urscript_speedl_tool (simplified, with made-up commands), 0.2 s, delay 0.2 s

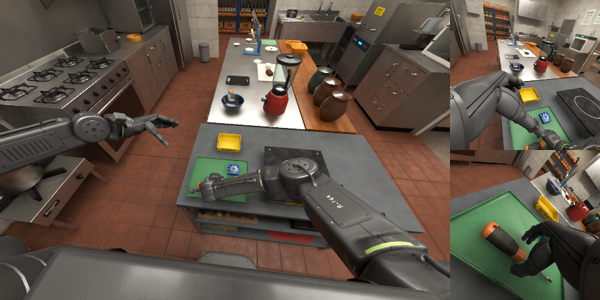R -54 681 317, 0 100 0, 11 0 99, 53, tips 13 7 105, 20 72 105, 5 72 105, -8 34 55, -18 33 50. L -180 360 358, 76 65 -7, -10 0 -100, 81, tips 13 10 103, 18 -89 104, 3 -90 105, -11 -90 102, -24 -88 86. Base. Head 6 51. Camera 719, 0 78 62, 100 0 0

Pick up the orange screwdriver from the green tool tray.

right: speedl(in_tool([0.000, 0.000, 0.000, 0.00, 0.00, 0.00]), a=5)
right: rq_move(88)
right: set_thumb([0.000, 0.000, 0.000])
right: set_index([0.000, 0.000, 0.000])
right: set_middle([0.000, 0.000, 0.000])
right: set_ring([0.000, 0.000, 0.000])
right: set_little([0.000, 0.000, 0.000])
left: speedl(in_tool([0.000, 0.000, 0.000, 0.00, 0.00, 0.00]), a=5)
left: rq_move(0)
left: set_thumb([0.000, 0.000, 0.000])
left: set_index([0.000, 0.000, 0.000])
left: set_middle([0.000, 0.000, 0.000])
left: set_ring([0.000, 0.000, 0.000])
left: set_little([0.000, 0.000, 0.000])
set_base([0.000, 0.000, 0.00])
set_head([0.00, 0.00])
